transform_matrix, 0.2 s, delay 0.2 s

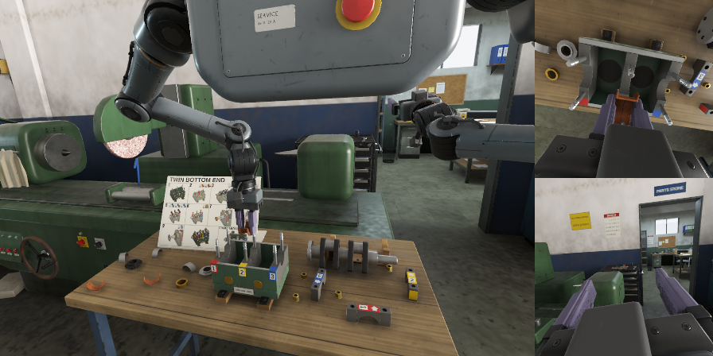R 526 -207 1339, 97 14 21, 12 -99 11, 94. L 252 244 996, -1 0 -100, 1 -100 0, 26. Base. Camera -451 -59 1370, 91 30 -28, 30 -95 -5
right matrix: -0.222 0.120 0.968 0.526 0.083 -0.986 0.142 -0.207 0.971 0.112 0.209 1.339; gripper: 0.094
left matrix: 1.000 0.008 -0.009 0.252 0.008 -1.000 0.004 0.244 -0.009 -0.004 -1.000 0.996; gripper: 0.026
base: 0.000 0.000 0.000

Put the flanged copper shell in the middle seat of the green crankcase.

right matrix: -0.222 0.121 0.967 0.526 0.083 -0.986 0.143 -0.207 0.971 0.112 0.209 1.340
left matrix: 1.000 0.008 -0.001 0.252 0.008 -1.000 0.008 0.244 -0.001 -0.008 -1.000 0.966; gripper: 0.000
